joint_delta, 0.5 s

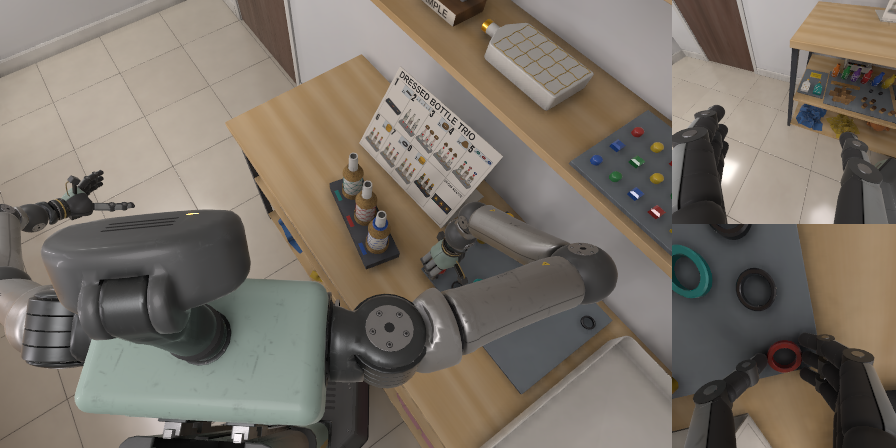R joints 81 72 -123 102 -49 -10 2, 387 -444 28, 0 0 -100, -42 91 0, 39, tips 0 -28 145, 23 25 146, 0 28 147, -23 25 146. L joints 19 57 -13 43 -58 28 100, 565 576 92, 69 -46 -56, -58 -81 -6, 126, tips 0 76 145, 23 -74 146, 0 -73 147, -23 -74 147. Torso joints 825. Base. Camera -25 -183 1155, 43 5 -90, 5 -100 -3

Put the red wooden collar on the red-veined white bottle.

R615539542597345517568483t500508498i500496499m500494499r500497499 L504499496496500501498500t500500500i500500500m500500500r500500500 B500500500
